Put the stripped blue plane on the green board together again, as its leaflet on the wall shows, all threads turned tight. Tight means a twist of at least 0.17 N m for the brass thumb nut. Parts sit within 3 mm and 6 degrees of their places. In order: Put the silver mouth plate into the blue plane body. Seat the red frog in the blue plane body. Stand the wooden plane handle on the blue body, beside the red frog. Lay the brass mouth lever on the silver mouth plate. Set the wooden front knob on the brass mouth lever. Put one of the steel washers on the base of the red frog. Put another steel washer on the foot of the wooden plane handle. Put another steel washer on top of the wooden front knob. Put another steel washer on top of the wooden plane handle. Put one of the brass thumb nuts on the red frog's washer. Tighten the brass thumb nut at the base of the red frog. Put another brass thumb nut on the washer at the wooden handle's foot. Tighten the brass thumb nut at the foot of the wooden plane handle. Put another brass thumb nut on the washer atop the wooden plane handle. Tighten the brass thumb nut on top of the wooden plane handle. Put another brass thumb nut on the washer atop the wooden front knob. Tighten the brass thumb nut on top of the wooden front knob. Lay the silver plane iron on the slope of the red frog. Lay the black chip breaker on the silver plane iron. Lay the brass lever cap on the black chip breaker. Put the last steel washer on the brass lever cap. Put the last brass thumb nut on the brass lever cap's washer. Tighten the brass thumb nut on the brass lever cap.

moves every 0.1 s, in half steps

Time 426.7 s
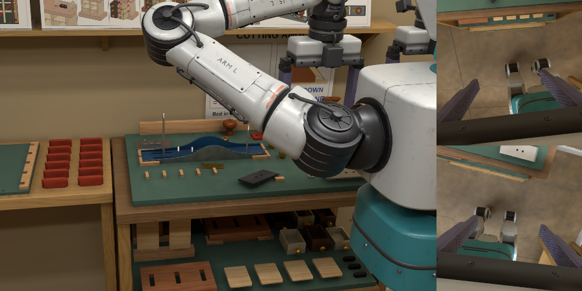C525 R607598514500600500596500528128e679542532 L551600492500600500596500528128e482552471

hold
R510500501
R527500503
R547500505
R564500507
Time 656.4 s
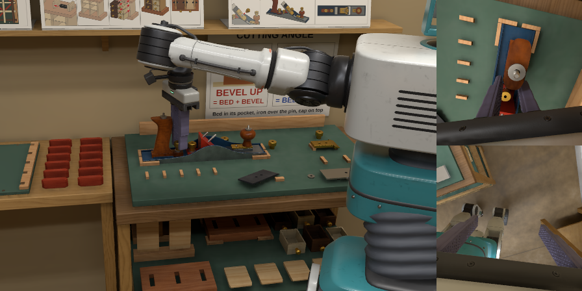C525 R670598528500600500596500473128e735552496 L479658586500600499440500580023e473569515

L498500501500484500500
L501500497500566500500e499504494
L501502497500602500500
L500502496500610500500
L500502496500610500500
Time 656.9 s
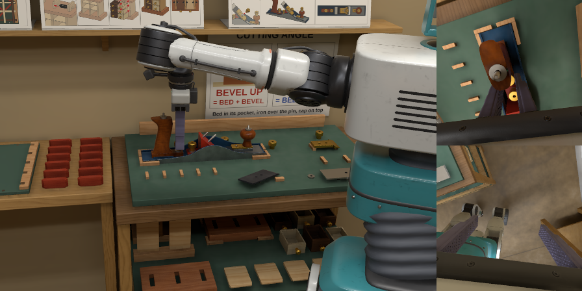C525 R670598528500600500596500473128e735552496 L479658586500600500504500600023e473569514

L500502496500594500510
L500502500500516500505
L501500502500434500500
L499500503500398500500
L500500504500390500500e499508503
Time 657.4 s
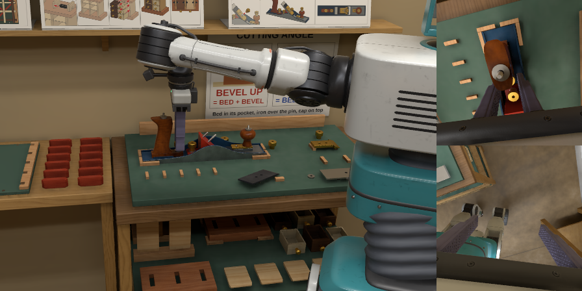C525 R670598528500600500596500473128e735552496 L479658586500600499477500597033e473569514

L500500504500390500500
L498500504500406500484
L498500501500484500500
L502500499500566500500
L501500497502604499500
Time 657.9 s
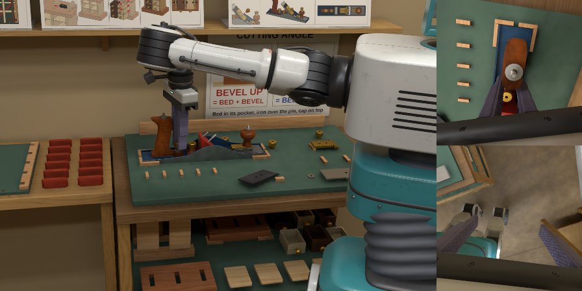C525 R670598528500600500596500473128e735552496 L479658586500600499463501593023e473569515

L501500497502610499500
L500500496500610500500
L500500496500594500510
L500500500500516500505
L501500502500434500500e499508503
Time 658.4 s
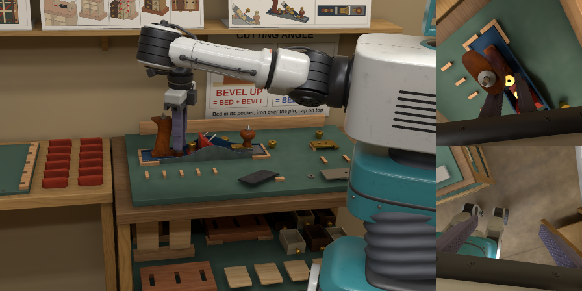C525 R670598528500600500596500473128e735552496 L479658586500600500518500598023e473569514

L500500504500398500500
L500500504500390500500
L499500503500390500500
L498500504500406500489
L498500501500484500500
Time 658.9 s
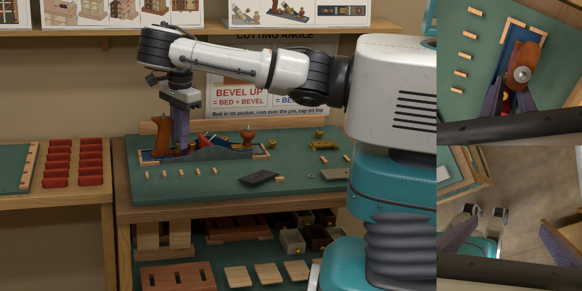C525 R670598528500600500596500473128e735552496 L479658587500600499434500575023e473569515

L501500497500566500500
L501500497500602500500
L500500496500610500500
L500502496500610500500
L500502496500594500510e499504494
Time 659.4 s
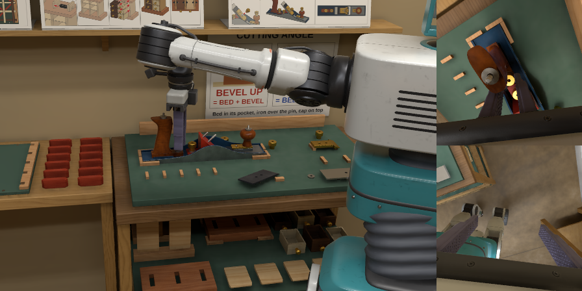C525 R670598528500600500596500473128e735552496 L479658586500600500523500597023e473569514

L499502498500516500505
L501500502500434500500
L500500504500398500500
L500500504500390500500
L499500505500390500500
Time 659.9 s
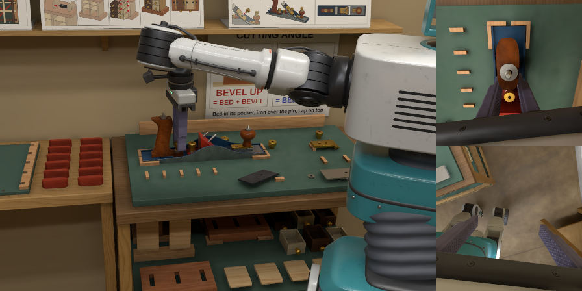C525 R670598528500600500596500473128e735552496 L479658586500600499457501590028e473569515

L498500504500406500489
L500500500500484500500
L502500499500566500500
L501500497500602500500e499504494
L501500497500610500500
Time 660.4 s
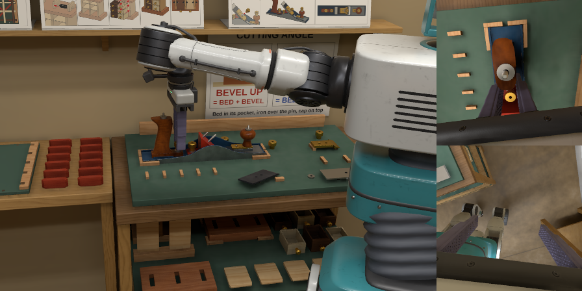C525 R670598528500600500596500473128e735552496 L479658586500600499483501599023e473569515

L500500496500610500500
L500500496500594500510
L500500500500516500505
L501500502500434500500
L500500504500398500500
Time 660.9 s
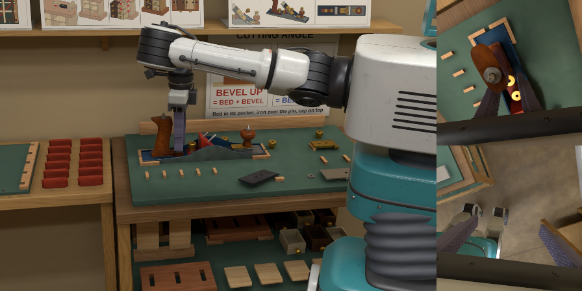C525 R670598528500600500596500473128e734552496 L479658586500600499498501600032e473569514

L500500504500390500500
L499500503500390500500e499504498
L498500504501398502500
L498500504501438502500
L500500500500478500500
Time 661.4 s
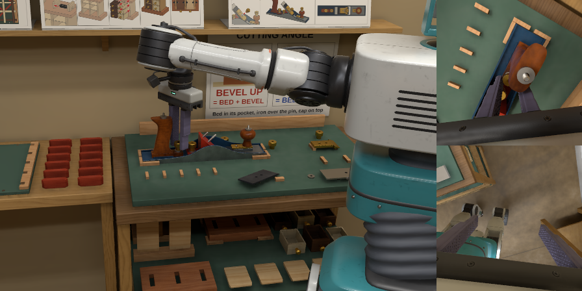C525 R670598528500600500596500473128e735552496 L479658587500600499426500568028e473570515

L500500500
hold
L500500500500510500489
L501500497500548500500
L502500496500588500500
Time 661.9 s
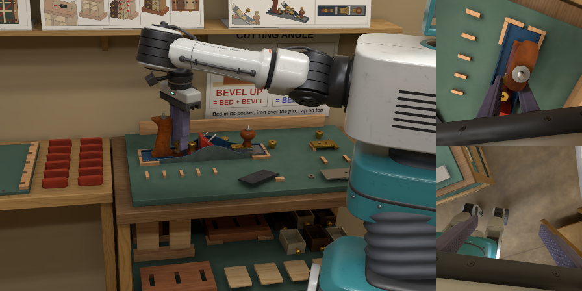C525 R670598528500600500596500473128e735552496 L479658586500600499445500584028e473569515

L502500496500606500500
L500500496500608500500
L500500496500608500500
L498500497500594500505
L499500498500516500500e499506498
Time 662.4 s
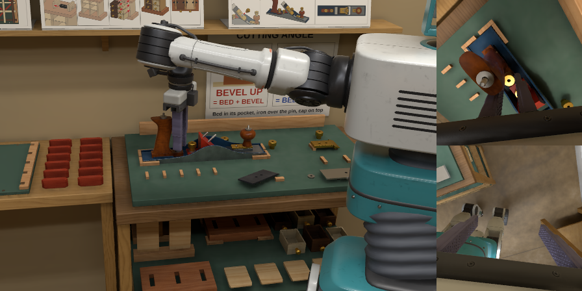C525 R670598528500600500596500473128e735552496 L479658586500600500531500595023e473568514

L499500503500434500500
L500500504500398500500
L500500504500390500500
L500500504500390500500
L499500503500406500489
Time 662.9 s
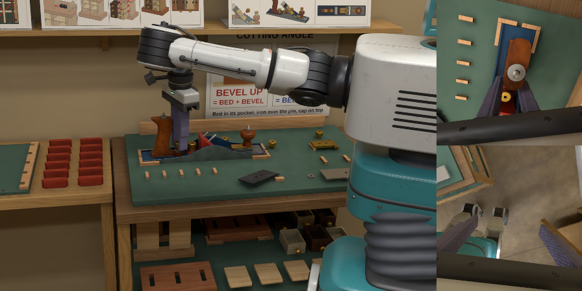C525 R670598528500600500596500473128e735552496 L479658587500600499440501580028e473569515

L498500501500484500500
L501500497500566500500
L501500497502602499500
L501500497500610500500e499504494
L500500496500610500500
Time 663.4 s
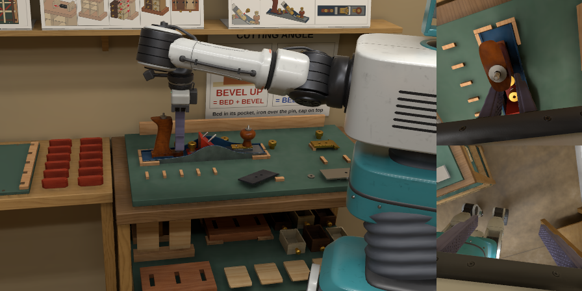C525 R670598528500600500596500473128e735552496 L479658586500600500504500600023e473569514

L500500496500594500510
L500500500500516500505
L501500502500434500500
L499500503500398500500
L500500504500390500500
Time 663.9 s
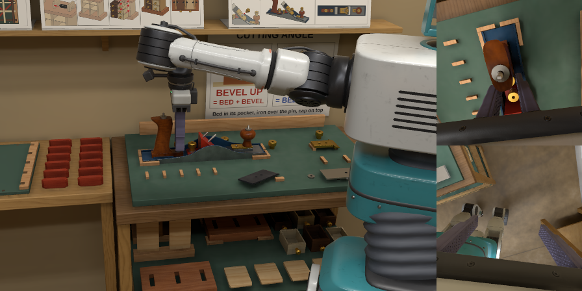C525 R670598528500600500596500473128e735552496 L479658586500600499477500597028e473569514

L500500504500390500500
L498500504500406500489
L498500501500484500500
L501500497500566500500e499504494
L501500497500602500500
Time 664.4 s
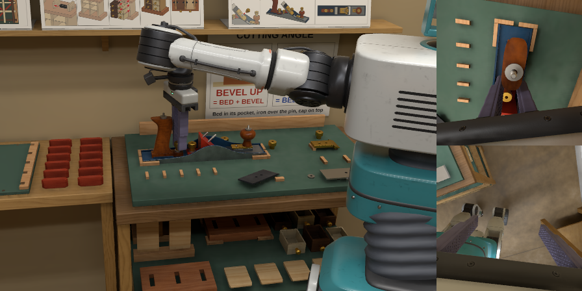C525 R670598528500600500596500473128e735552496 L479658586500600499463501593023e473569515

L500500496500610500500
L500500496500610500500
L500500496500594500510
L499500498500516500504
L499500503500434500500
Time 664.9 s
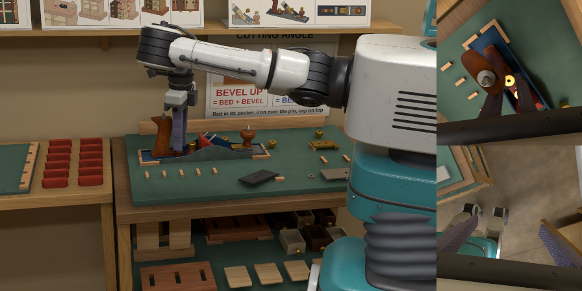C525 R670598528500600500596500473128e734552496 L479658586500600500518500598025e473569514

L499500503500398500500
L500500504500390500500e499506503
L500500504500390500500
L499500503500406500490
L500500500500484500500
